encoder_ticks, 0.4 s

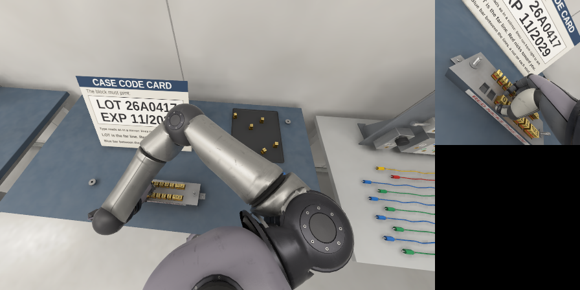R joints 96 -17 62 99 -108 -93 151, 346 145 47, 1 -1 -100, 84 -54 1, 11, tips 13 23 104, 13 56 105, 6 37 59, -9 34 54. Torso joints 834. Base. Head -25 59. Camera 112 -28 640, 46 -21 -86, -42 -91 0
3135,1859,2753,3169,814,993,3766,11,13,23,104,13,56,105,6,37,59,-9,34,54,834,0,0,2048,1768,2724

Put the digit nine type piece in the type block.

3157,1872,2772,3190,829,983,3762,11,13,23,104,13,56,105,6,37,61,-9,34,55,834,0,0,2048,1768,2724
